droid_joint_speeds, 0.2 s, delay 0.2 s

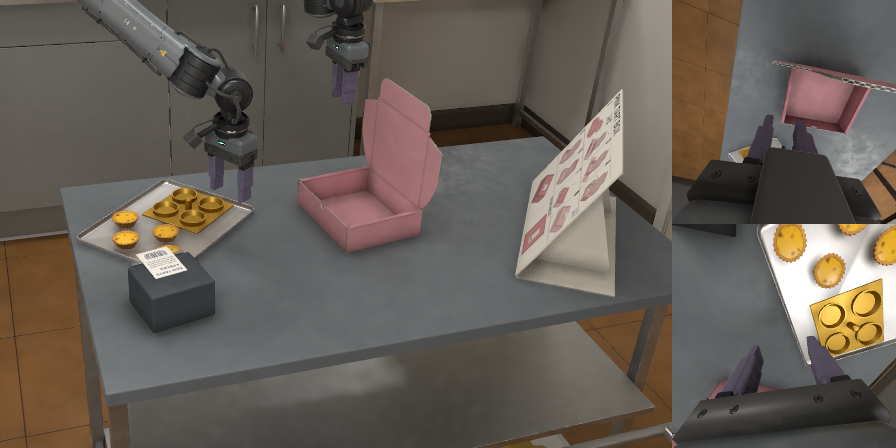R joints -38 23 -5 105 -31 -60 -35, 156 -291 120, 0 0 -100, -99 15 0, 62. L joints 4 12 -71 105 61 -99 68, 241 5 240, -1 0 -100, 84 -54 0, 30. Torso joints 738. Base. Camera 1051 -1632 1006, -38 77 -51, 88 47 6

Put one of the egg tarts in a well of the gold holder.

[-0.23, 0.24, -0.13, -0.33, 0.36, 0.58, -0.39, 0.34, 0.01, 0.00, -0.01, 0.01, 0.00, -0.01, 0.01, 0.68, -0.003, 0.000, 0.000, 0.00]
